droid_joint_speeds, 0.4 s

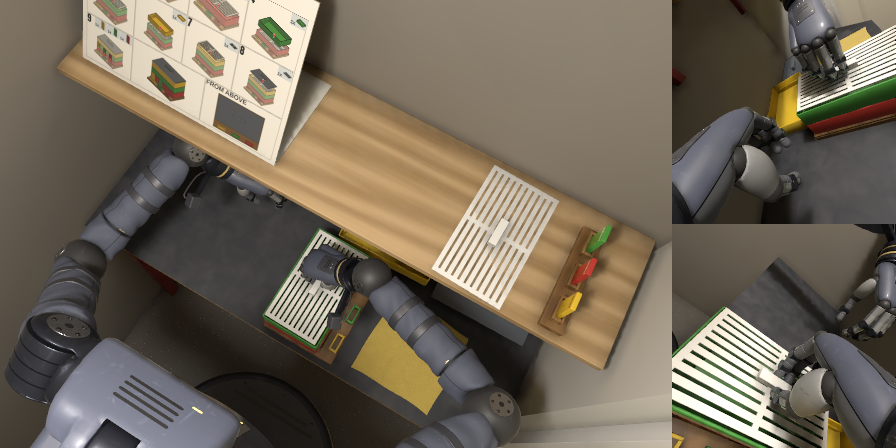R joints 66 31 -91 99 83 -45 -27, 446 9 850, 1 2 -100, 1 100 2, 9, tips 16 34 124, 22 58 125, 4 58 125, -13 52 121, -27 53 110. L joints 26 33 -18 92 76 -77 -52, 536 194 883, 6 -16 -98, -34 92 -17, 34, tips 15 -22 125, 21 -71 125, 4 -71 125, -12 -72 121, -27 -73 110. Torso joints 724. Base. Camera 160 -166 2115, 31 16 -94, 51 -86 3

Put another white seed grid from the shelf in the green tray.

[-0.05, 0.00, 0.00, -0.03, -0.03, 0.05, -0.04, 1.00, 0.000, 0.000, 0.000, 0.000, 0.000, 0.000, 0.000, 0.000, 0.000, 0.000, 0.000, 0.000, 0.000, 0.000, 0.000, 0.00, 0.00, 0.00, 0.00, 0.00, 0.00, 0.00, 0.65, 0.000, 0.000, 0.000, 0.000, 0.000, 0.000, 0.000, 0.000, 0.000, 0.000, 0.000, 0.000, 0.000, 0.000, 0.000, 0.000, 0.000, 0.000, 0.000]
